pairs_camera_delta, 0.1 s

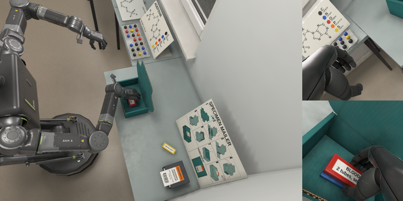R -131 -17 1287, -10 41 91, 95 -25 22, 43, tips 15 17 124, 21 76 125, 4 76 125, -12 75 122, -28 72 109. L -344 -348 1298, -9 41 91, -98 11 -15, 40, tips 15 -20 124, 21 -74 125, 4 -75 125, -13 -75 121, -27 -77 109. Base. Camera 1200, 10 -42 -90

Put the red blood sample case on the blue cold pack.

R: position x=+0 y=+0 z=+0 rotation rx=+0.0 ry=-0.2 rz=+0.0 grip=+4 thumb thumb_x=+0 thumb_y=-2 thumb_z=+0 index index_x=+0 index_y=+3 index_z=+0 middle middle_x=+0 middle_y=+3 middle_z=+0 ring ring_x=+0 ring_y=+4 ring_z=+0 little little_x=+0 little_y=+4 little_z=+0 | L: position x=+0 y=+0 z=+0 rotation rx=+0.1 ry=+0.0 rz=+0.0 grip=+1 thumb thumb_x=+0 thumb_y=+0 thumb_z=+0 index index_x=+0 index_y=+0 index_z=+0 middle middle_x=+0 middle_y=+0 middle_z=+0 ring ring_x=+0 ring_y=+0 ring_z=+0 little little_x=+0 little_y=+0 little_z=+0 | base forward=+0 left=+0 turn_left=+0.0
